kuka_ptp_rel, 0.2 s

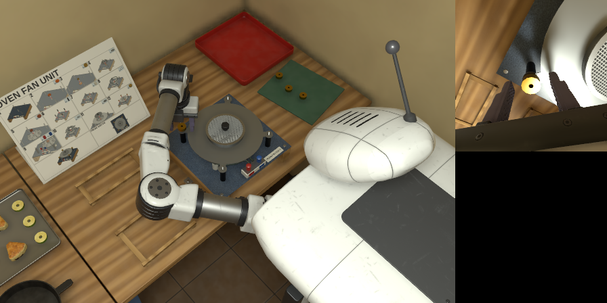R joints -53 104 86 102 75 91 -6, 735 4 143, 0 0 -100, -70 -72 0, 53. Torso joints 640. Base. Camera -26 486 1311, 42 -37 -83, -66 -75 0

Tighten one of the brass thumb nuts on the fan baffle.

PTP_REL {A1 -0.23, A2 2.18, A3 1.58, A4 0.08, A5 -1.77, A6 -2.18, A7 -24.99}
